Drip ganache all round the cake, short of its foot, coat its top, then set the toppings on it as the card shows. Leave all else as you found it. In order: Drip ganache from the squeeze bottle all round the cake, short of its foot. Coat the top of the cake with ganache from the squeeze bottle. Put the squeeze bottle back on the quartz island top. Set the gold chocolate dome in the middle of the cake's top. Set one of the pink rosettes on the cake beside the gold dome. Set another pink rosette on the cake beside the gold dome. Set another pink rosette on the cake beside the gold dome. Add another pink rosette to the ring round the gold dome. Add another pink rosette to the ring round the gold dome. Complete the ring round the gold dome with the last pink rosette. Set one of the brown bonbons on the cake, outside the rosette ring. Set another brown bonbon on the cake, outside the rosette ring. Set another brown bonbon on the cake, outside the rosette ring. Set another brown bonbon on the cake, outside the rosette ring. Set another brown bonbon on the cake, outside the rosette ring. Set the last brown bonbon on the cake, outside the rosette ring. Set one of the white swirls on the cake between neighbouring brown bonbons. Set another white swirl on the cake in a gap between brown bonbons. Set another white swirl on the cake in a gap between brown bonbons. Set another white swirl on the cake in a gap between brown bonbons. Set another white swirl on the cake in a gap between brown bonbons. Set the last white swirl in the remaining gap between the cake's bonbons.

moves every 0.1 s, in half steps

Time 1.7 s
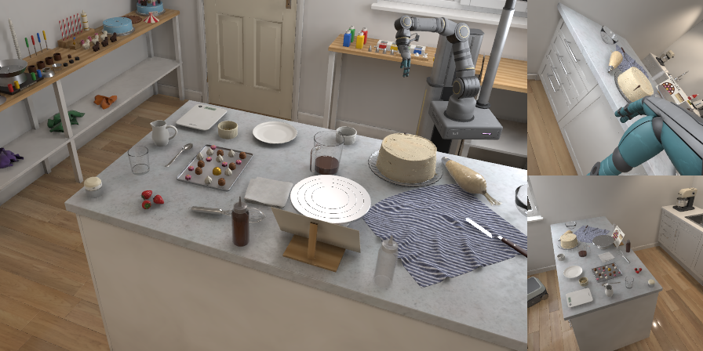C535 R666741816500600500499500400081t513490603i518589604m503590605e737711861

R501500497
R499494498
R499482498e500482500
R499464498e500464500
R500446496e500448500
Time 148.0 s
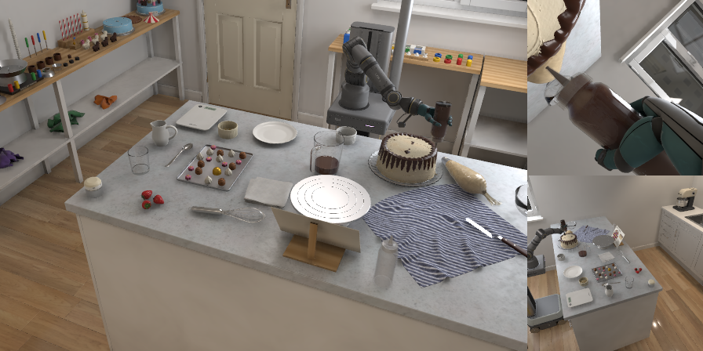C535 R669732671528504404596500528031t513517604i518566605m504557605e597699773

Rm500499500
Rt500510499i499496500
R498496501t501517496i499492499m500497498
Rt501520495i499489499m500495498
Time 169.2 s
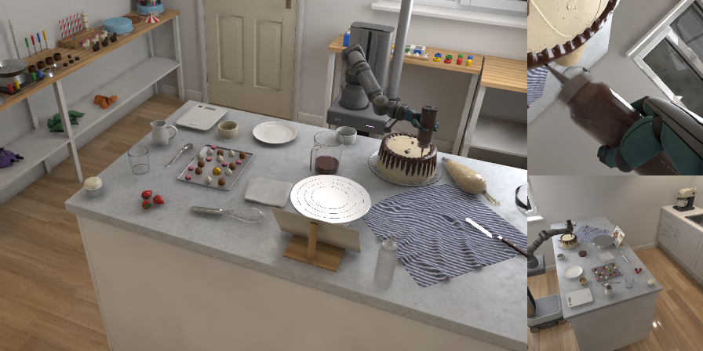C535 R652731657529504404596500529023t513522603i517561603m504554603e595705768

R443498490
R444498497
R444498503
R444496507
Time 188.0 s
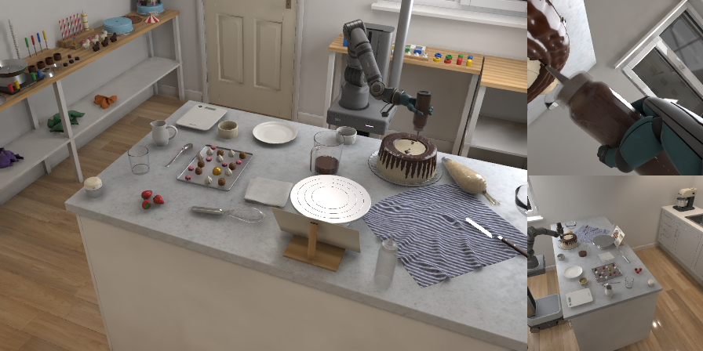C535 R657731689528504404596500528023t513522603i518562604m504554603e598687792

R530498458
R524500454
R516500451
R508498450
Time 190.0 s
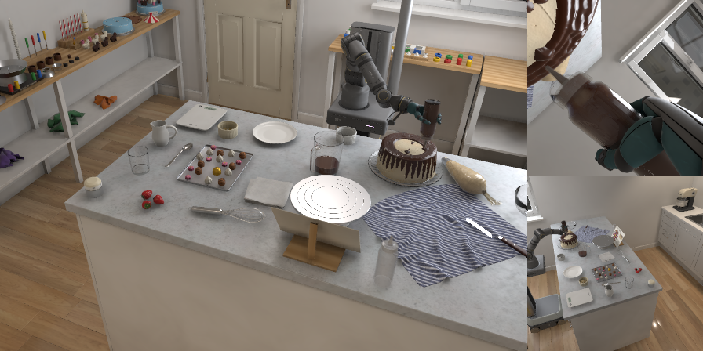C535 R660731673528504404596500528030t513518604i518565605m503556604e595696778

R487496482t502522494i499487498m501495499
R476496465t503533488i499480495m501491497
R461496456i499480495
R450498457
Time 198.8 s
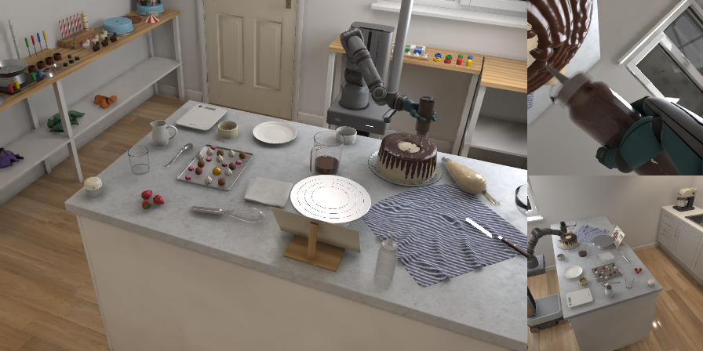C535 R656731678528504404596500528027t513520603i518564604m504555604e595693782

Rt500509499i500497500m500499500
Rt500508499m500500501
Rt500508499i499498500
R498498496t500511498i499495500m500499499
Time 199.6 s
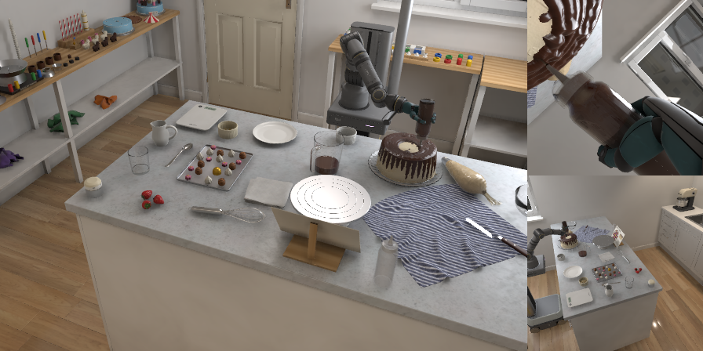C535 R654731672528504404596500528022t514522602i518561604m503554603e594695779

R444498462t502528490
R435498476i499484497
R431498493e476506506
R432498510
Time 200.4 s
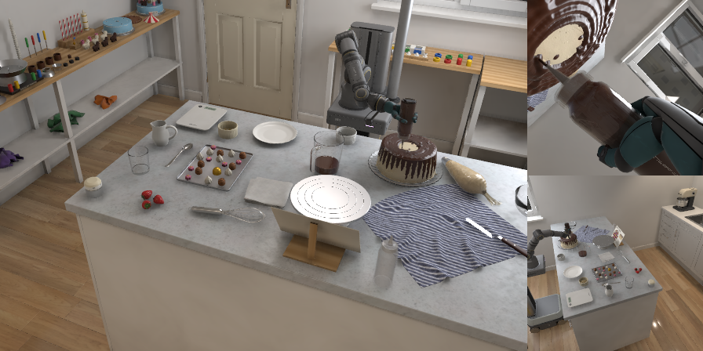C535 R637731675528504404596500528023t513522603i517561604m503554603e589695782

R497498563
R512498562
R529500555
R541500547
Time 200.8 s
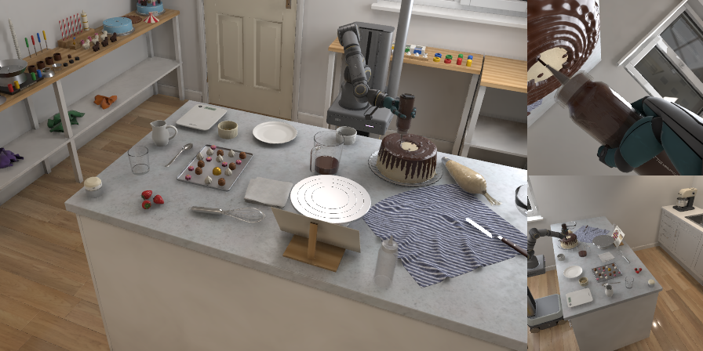C535 R639731684528504404596500528023t513522603i517561604m503554603e592690789

R552500534
R558498518
R562498501
R557498486
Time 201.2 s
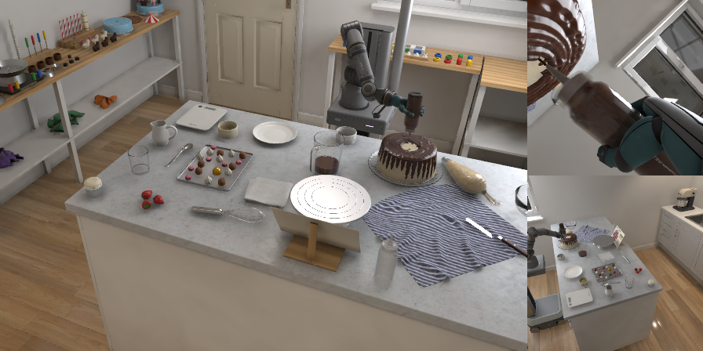C535 R648731687528504404596500528023t513522603i517561604m503554603e595688791

R548498470
R538498457
R523500448
R510500443
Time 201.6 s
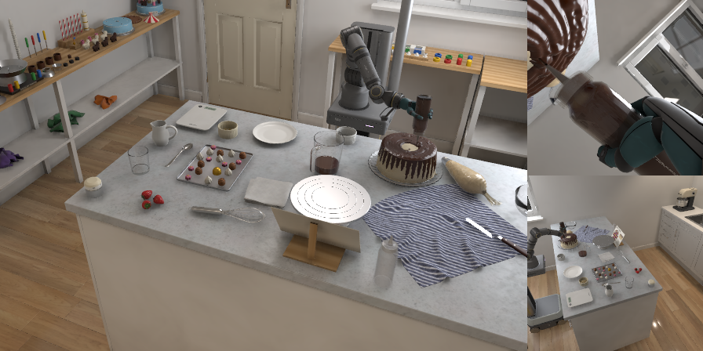C535 R655731680528504404596500528023t513522603i517561604m503554603e595691785

R493498444
R477498449
R463498457
R454498466
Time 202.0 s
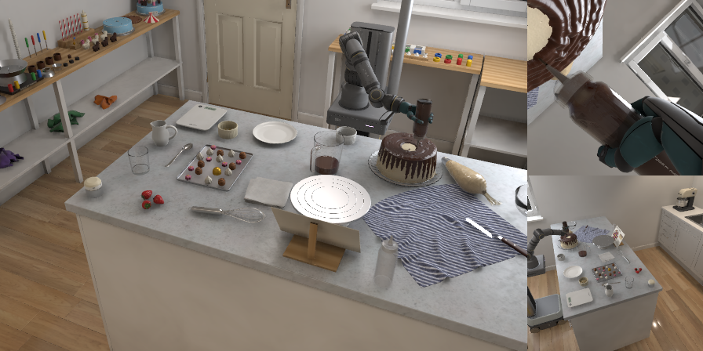C535 R651731672528504404596500528023t513522603i517561604m503554603e593695779

R446498478
R444498492
R444498507
R451498517
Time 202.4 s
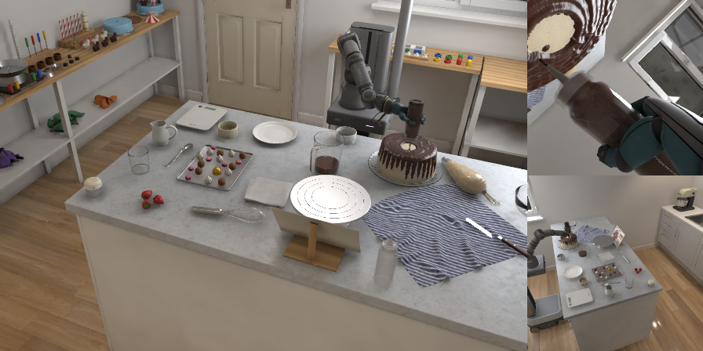C535 R643731671528504404596500528023t513522603i517561604m503554603e591696779

R466498517
hold
R491498504
hold
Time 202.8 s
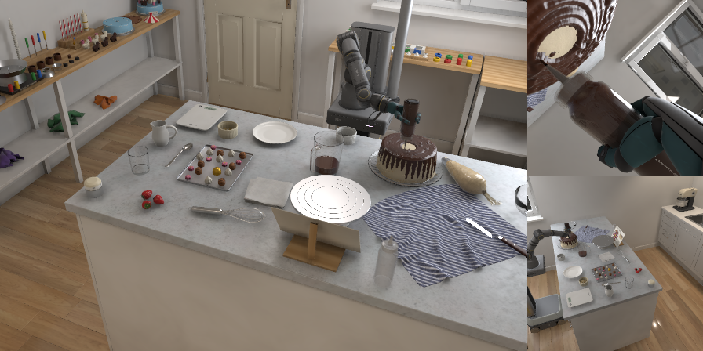C535 R640731673528504404596500528023t513522603i517561604m503554603e590695781

R496498502
hold
R497498503t501526491i500486498m500495499
R498498510t500519495i500491499m500498500
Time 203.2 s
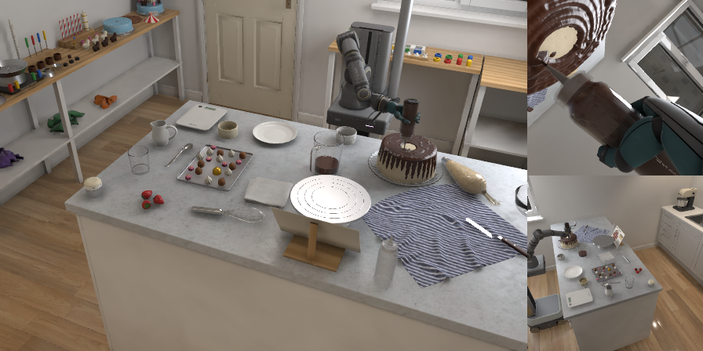C535 R640731673528504404596500528023t513522603i518562604m503554604e590695781

R497498519t500514497i500494500m500499500
Rt500511498i499496500m501500500e494494511
R499500512t500509498i499497500
Rt500508499i500497500
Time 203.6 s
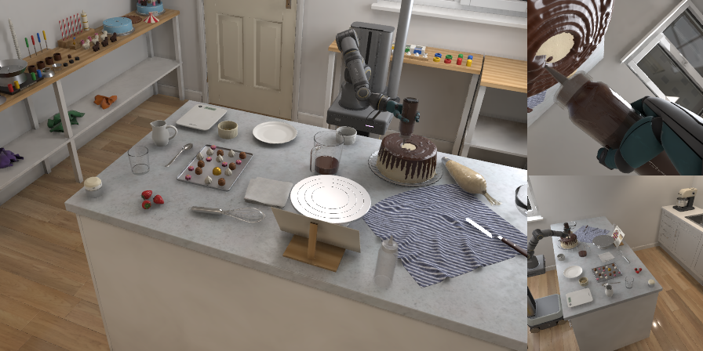C535 R640731675528504404596500528028t512520603i517564604m504556604e590694783

Rt500507499i500497500m500499500
Rt500506500i500498501m500500501
hold
R498498505t501510499i499495500m500499500
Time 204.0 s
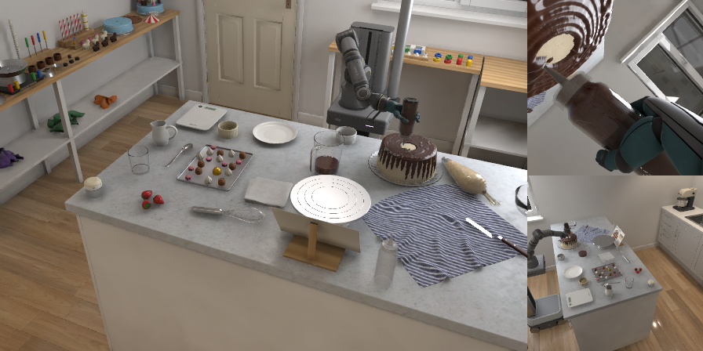C535 R640731675528504404596500528031t512517604i518566605m504557605e589694783

R493498523t502522494i499487498m500494498
R493496543t504533488i499479495m500490496
R507496556
R530498557
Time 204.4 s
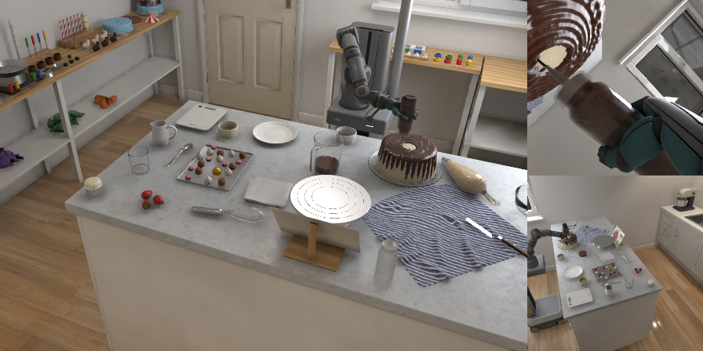C535 R640731681528504404596500528022t513522602i517561603m504554604e590691787

R553500540t503528490
R565500517
R564498487
R553498461
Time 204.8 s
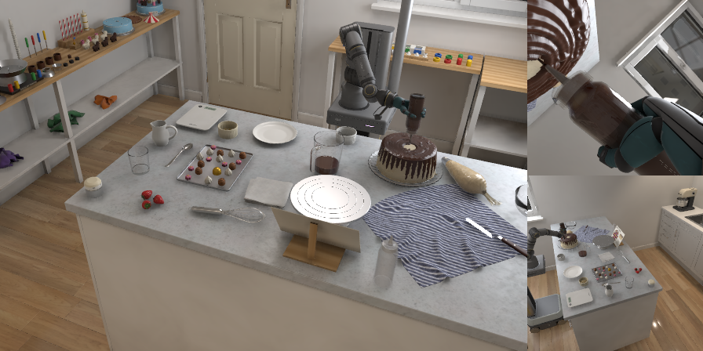C535 R649731683528504404596500528023t513522603i517561603m504554604e594689789

R527498442
R498498435
R467500445
R444500463
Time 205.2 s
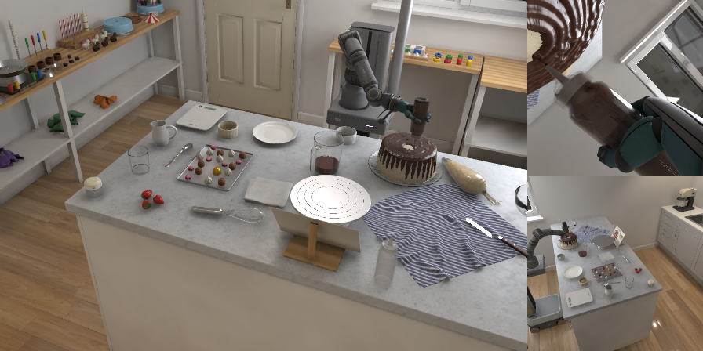C535 R649731674528504404596500528023t513522603i517561603m504554604e592694781

R438500493
R439498521
R463496545
R488498556
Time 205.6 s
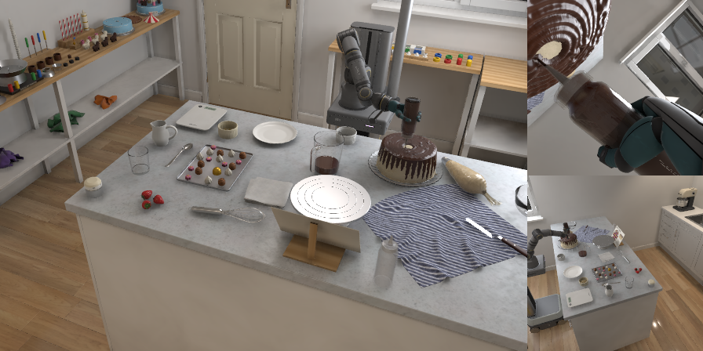C535 R641731677528504404596500528023t513522603i517561603m504554604e591693783

R519498548
R541500532
R547500501
R537500475
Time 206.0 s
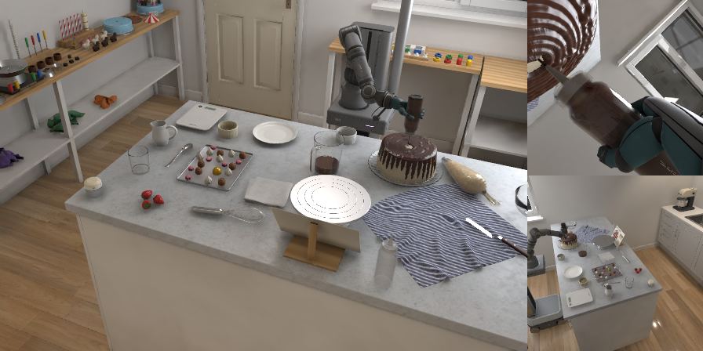C535 R647731681528504404596500528023t513522603i517561603m504554604e593690787

R510498463
R482498464
R467498490
R468498516
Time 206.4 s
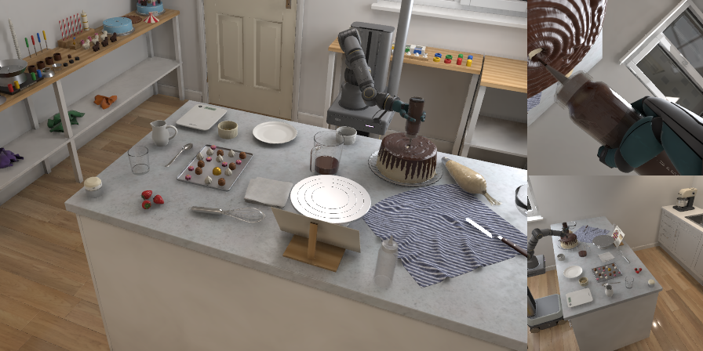C535 R645731677528504404596500528023t513522603i517561603m504554604e592693783

R481498526e495490522
R493498523
hold
hold
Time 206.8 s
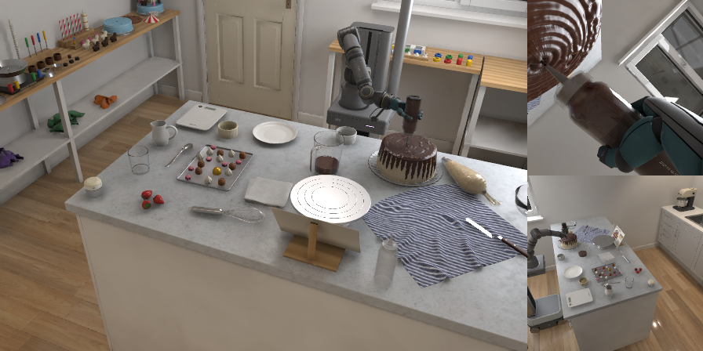C535 R644731680528504404596500528023t513522603i517561603m504554604e591692786

hold
hold
R507498497t503526491i500487498m500495498
R512498492t502519495i500492500m500497500
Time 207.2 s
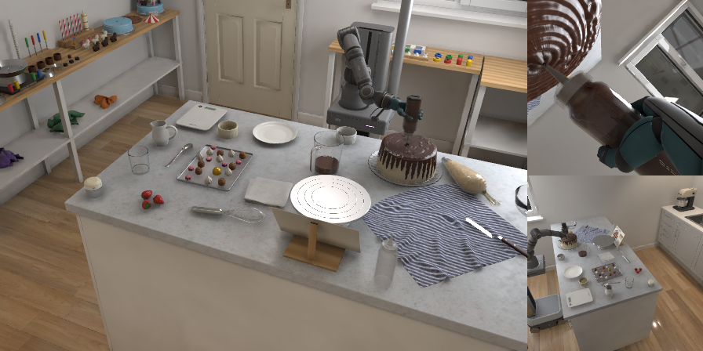C535 R645731680528504404596500528023t513521603i518561603m504554603e591692786

R512498492t502515497i500495501m500499500
Rt501511498i500496500m499500500
Rt501510499i500496500
Rt501509499i500497500m499500500
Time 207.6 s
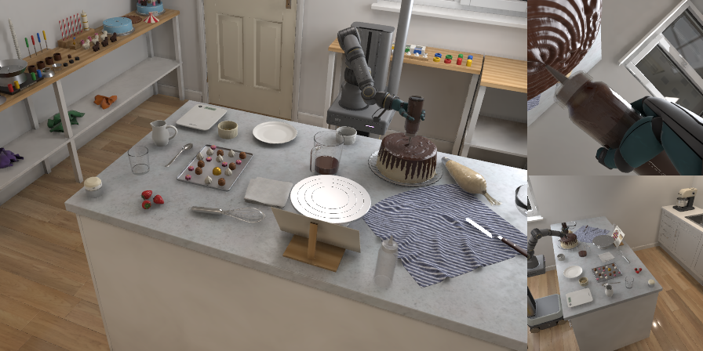C535 R646731679528504404596500528028t513519604i518564604m503555604e592692785

Rt501508499i500497500
Rt500508499i500498500m500500501
R496498502502500499500t500507499
R478490510506502495500t500506499
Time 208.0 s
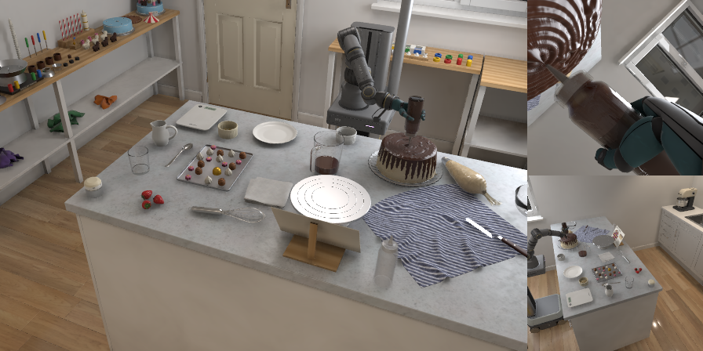C535 R646731679528504404596500528030t513518604i518566604m503557605e592692785

R455480518516504486500
R422474532532510475500i500497500m500499499
R399474543550512460500
R386476553562514448500
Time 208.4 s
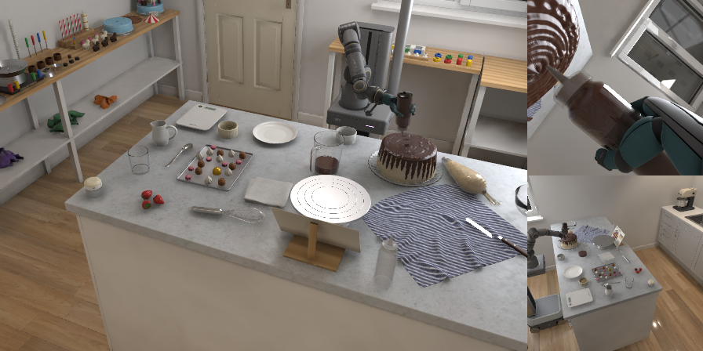C535 R634728684525518405596482522030t513518604i518566604m503556605e592689791

R382478559570514440500
R384482560573516437500i499498500
R388484563572516435500
R394486562571514433500
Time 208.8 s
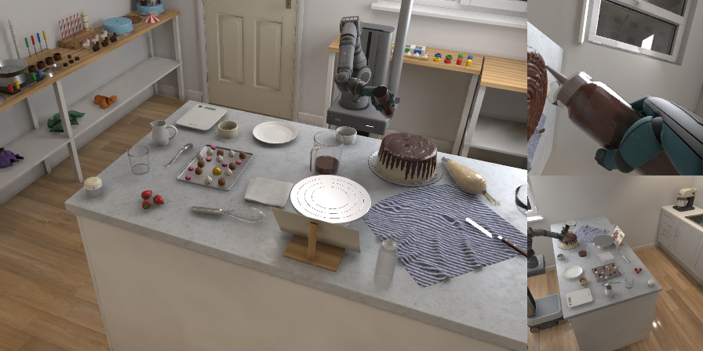C535 R617726694528544415585447500031t513518604i518566604m503556605e595685800

R397488563569514430500
R401490564569514428500
R404492565569514428500
R408492565569514428500
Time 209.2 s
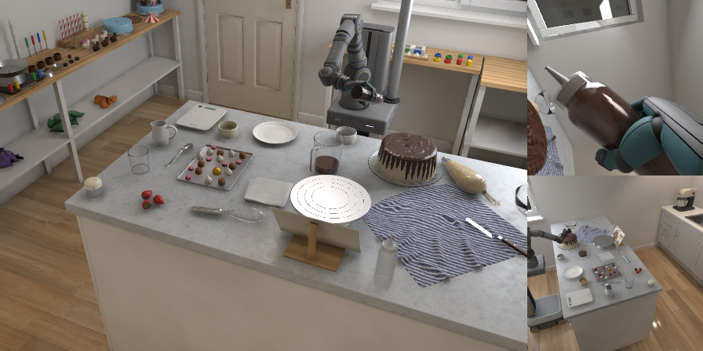C535 R602725704542559431558424470031t513518604i517566604m503556605e596683805

R409494567566514427500t500506499
R413494570565514425500
R414496571562516424500
R414498573562516422500
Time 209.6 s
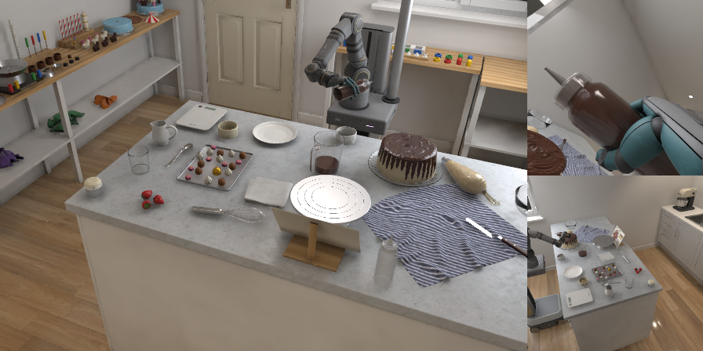C535 R589725715561560448523424440031t512518603i517566604m503556605e596683807

R413500574559516421500
R412500577558516419500
R413502580556516420500
R412502583554518419500
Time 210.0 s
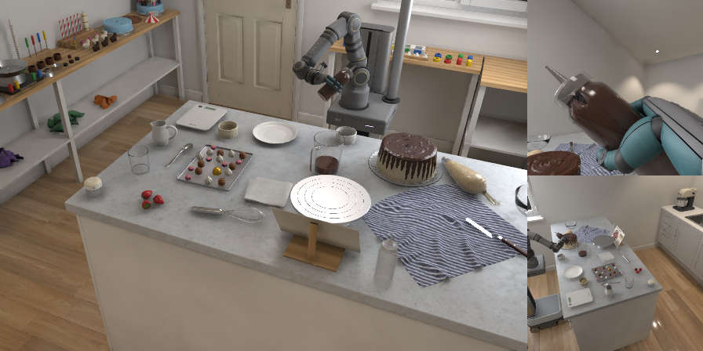C535 R576724728580543458488444418031t512518603i517566604m503556605e594683810

R412504587553518417500
R407504592550520416500e476504526
R405504597546522416500
R402504600538524424500
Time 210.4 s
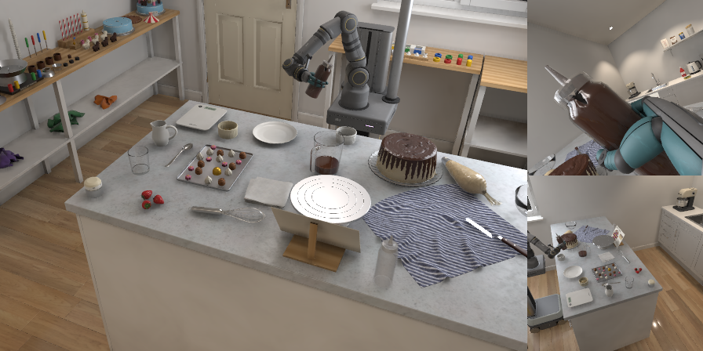C535 R562724742589516456460479411031t512518603i517566604m503556605e591684813

R401504603531524436500
R405502601520524456500
R411500599509522476500
R428500585504518489500
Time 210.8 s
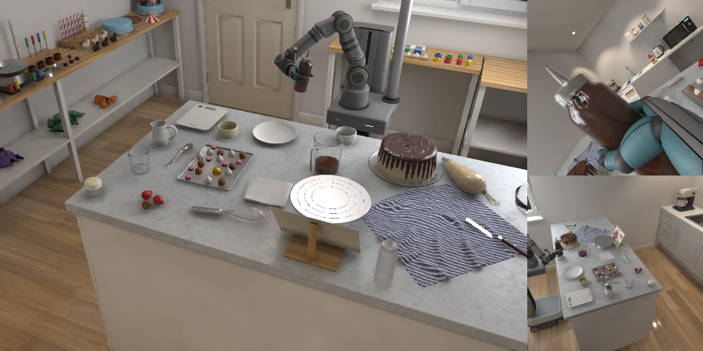C535 R547724758584500446446499416031t512518603i517566604m503556605e587685817

R448500565501514497500
R470500540
hold
hold
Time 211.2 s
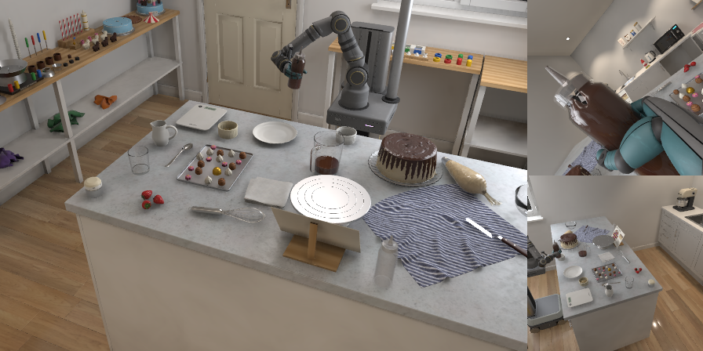C535 R542724765582500442442500418031t512518603i517566604m503556605e585686819

hold
hold
R499498498
hold
hold
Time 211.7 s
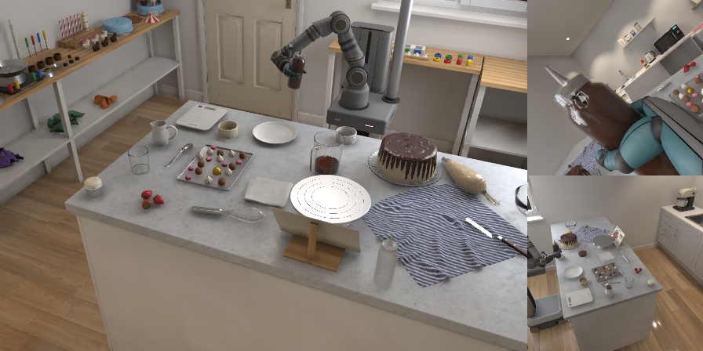C535 R542724765582500442442500418031t512518603i517566604m503556605e585686819

B498497502
B496494505
B493491508
Rt502505500 B491489510
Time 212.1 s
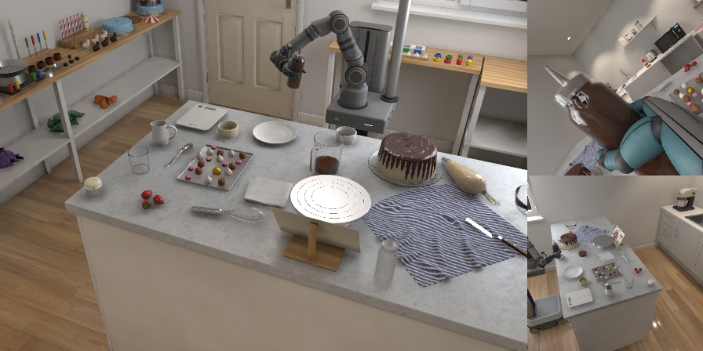C535 R541724766583500444444500417031t512518603i517566604m503556605e583686821

B489485513
B488482515
B486479518
B483477520
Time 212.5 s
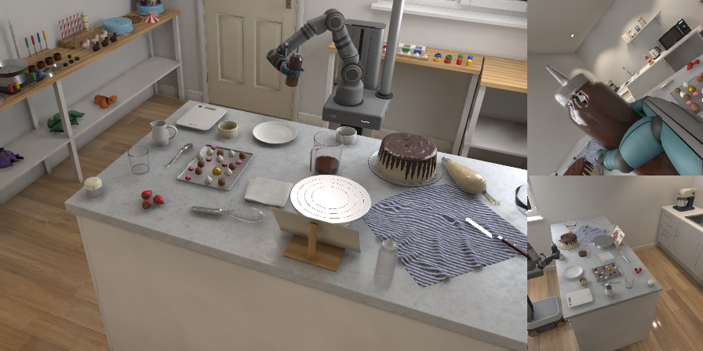C535 R539724771585500448448500415031t513517604i517566604m503556605e579686827

B481474523
B479471525
B478468527
B476466530
